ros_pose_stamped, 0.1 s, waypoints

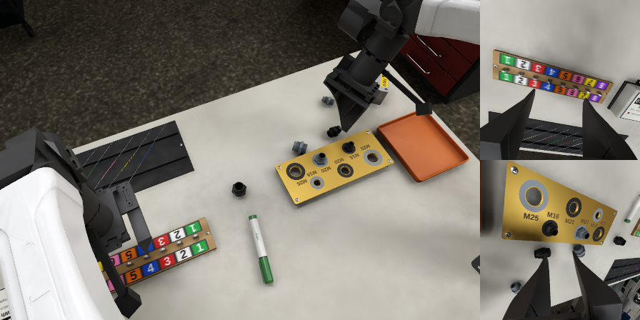R 441 -170 79, -2 47 -88, -34 83 44, 39. L 415 351 115, 1 5 -100, 5 100 5, 75. Camera 241 217 612, 42 -23 -88, -52 -85 -3
right_pose: {position: {x: 0.4415, y: -0.1699, z: 0.0787}, orientation: {x: -0.170, y: 0.956, z: 0.238, w: 0.033}}
right_gripper: {position: 0.0388}
left_pose: {position: {x: 0.4154, y: 0.3508, z: 0.1148}, orientation: {x: 0.027, y: 0.999, z: 0.026, w: 0.002}}
left_gripper: {position: 0.0750}

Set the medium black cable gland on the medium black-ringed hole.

right_pose: {position: {x: 0.4509, y: -0.1723, z: 0.0730}, orientation: {x: -0.398, y: 0.860, z: 0.296, w: 0.123}}
left_pose: {position: {x: 0.4154, y: 0.3504, z: 0.1148}, orientation: {x: 0.028, y: 0.999, z: 0.026, w: 0.002}}
